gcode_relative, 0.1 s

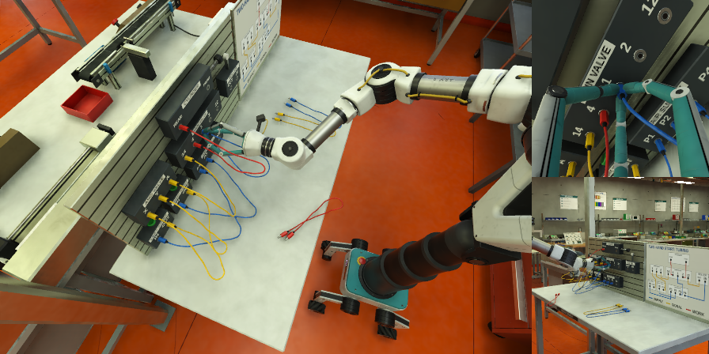R 827 -89 217, 99 -5 -14, -14 1 -99, 6, tips 0 -8 196, 8 6 197, -8 6 197. Base. Camera 484 374 899, 14 -47 -87, -95 -31 2

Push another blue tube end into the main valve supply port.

G91 G1 X-2.9 Y-0.4 Z-1.3 A0.0 B0.0 C0.0 S24.4
